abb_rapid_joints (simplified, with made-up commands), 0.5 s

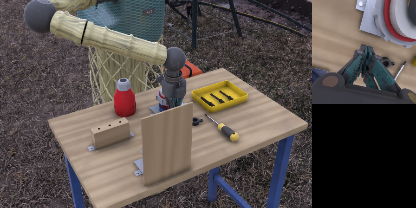R joints 102 48 63 108 -87 -70 -119, 714 -218 66, 0 1 -100, 7 100 1, 1. Torso joints 728. Base. Camera 1723 -943 913, -71 45 -54, 55 84 -2
MoveAbsJ [102.0,47.5,63.0,107.6,-87.1,-69.8,-118.6], v10, fine, tool0;
g_MoveTo 1.2;
Set_torso [727.6];
Set_base [0.0,0.0,0.0];

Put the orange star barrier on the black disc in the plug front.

MoveAbsJ [109.6,49.3,67.1,110.0,-80.1,-78.0,-118.9], v300, fine, tool0;
g_MoveTo 0.0;
Set_base [0.1,0.0,0.0];
